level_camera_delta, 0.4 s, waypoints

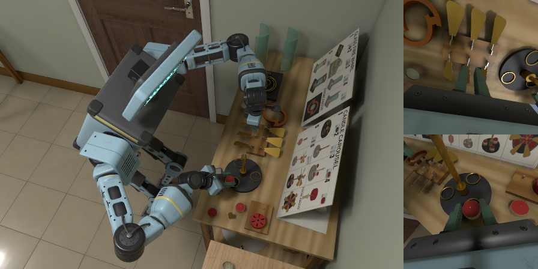R 25 1249 612, 72 63 31, 39 1 -92, 37. L 145 1207 834, 4 100 -2, -31 0 -95, 15. Base. Camera 1311, -6 83 56, 100 7 0

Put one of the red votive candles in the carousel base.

R517513508499500501497 L500500500 B500500500
